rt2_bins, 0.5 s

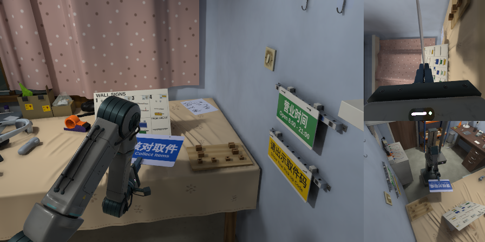R 575 -126 157, 97 -20 15, 13 -7 -99, 2. Base. Camera -312 -356 763, 90 5 -43, 4 -100 -3

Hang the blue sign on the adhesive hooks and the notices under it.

0 115 60 199 107 100 85 255 128 128 128
